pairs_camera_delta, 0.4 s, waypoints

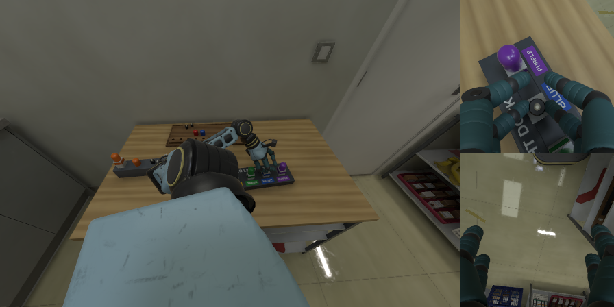R 396 349 147, 0 68 73, -27 -71 65, 112, tips 19 -66 131, 19 66 131, -19 66 131, -19 -66 131. L 173 58 666, 60 69 40, -37 68 -63, 14, tips 19 15 131, 19 -15 131, -19 -16 131, -19 16 131. Base. Head 74 47. Camera 618, 0 -68 -73

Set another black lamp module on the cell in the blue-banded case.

R: position x=+0 y=+0 z=+0 | L: position x=+0 y=+3 z=+3 grip=+1 thumb thumb_x=+0 thumb_y=+0 thumb_z=+0 index index_x=+0 index_y=-1 index_z=+0 middle middle_x=+0 middle_y=+8 middle_z=-3 ring ring_x=+0 ring_y=-10 ring_z=-4 | base forward=+0 left=+0 turn_left=+0.0 | head pan=-0.1 tilt=+0.0
